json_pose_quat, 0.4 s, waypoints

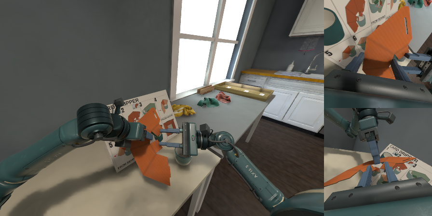R 411 -110 1001, 38 93 -2, 72 -28 63, 36. L 443 -30 996, 50 -42 -76, -48 -86 16, 77. Base. Camera 117 -25 1284, 85 -24 -46, -27 -96 0
{"right": {"position": [0.411, -0.110, 1.001], "rotation": [0.173, -0.424, -0.576, -0.677], "gripper": 0.036}, "left": {"position": [0.443, -0.030, 0.996], "rotation": [0.161, 0.913, -0.210, 0.310], "gripper": 0.077}, "base": [0.000, 0.000, 0.000]}

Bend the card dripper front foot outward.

{"right": {"position": [0.422, -0.111, 0.986], "rotation": [0.173, -0.426, -0.575, -0.677]}, "left": {"position": [0.442, -0.030, 0.996], "rotation": [0.164, 0.912, -0.212, 0.310], "gripper": 0.071}}
